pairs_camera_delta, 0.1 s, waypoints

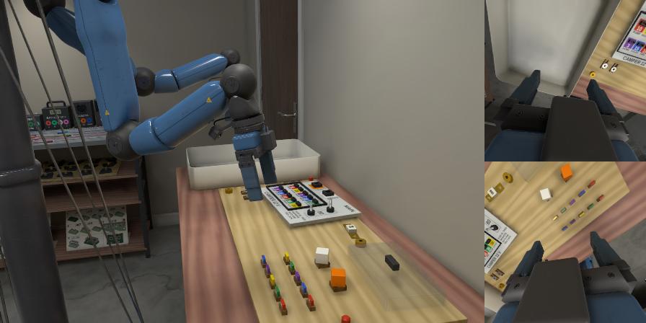R 45 53 834, 23 95 20, -35 28 -89, 94. L -35 -155 1452, 4 96 28, 33 25 -91, 94. Base. Camera 497, -4 -96 -28

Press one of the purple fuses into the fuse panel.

R: position x=-1 y=+0 z=-2 rotation rx=+0.2 ry=+0.0 rz=-0.1 | L: position x=-2 y=+0 z=-3 rotation rx=-0.2 ry=-0.1 rz=-0.4 | base forward=+6 left=+1 turn_left=+0.7
